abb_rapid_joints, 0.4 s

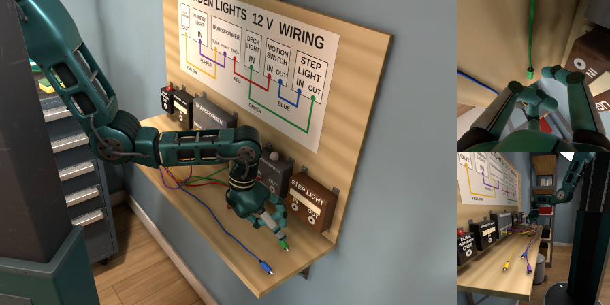R joints 82 16 80 -1 -98 8, 130 -475 35, -1 -62 -79, 1 -79 62, 35, tips 0 29 107, 21 12 152, -20 12 153. Torso joints 832. Base. Camera -538 -442 690, 82 11 -56, 15 -99 3
MoveAbsJ [82.3,16.0,80.0,-0.6,-97.8,7.6], vmax, fine, tool0;
g_MoveTo 34.5;
Set_thumb [0.0,29.4,106.5];
Set_index [20.6,11.9,152.1];
Set_middle [-20.3,11.7,152.5];
Set_torso [831.5];
Set_base [0.0,0.0,0.0];

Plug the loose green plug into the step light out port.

MoveAbsJ [76.6,16.7,78.7,0.0,-95.7,35.3], vmax, fine, tool0;
g_MoveTo 34.4;
Set_thumb [0.0,29.1,106.2];
Set_index [20.5,12.0,152.1];
Set_middle [-19.6,11.5,152.0];
Set_base [-0.1,0.0,0.0];
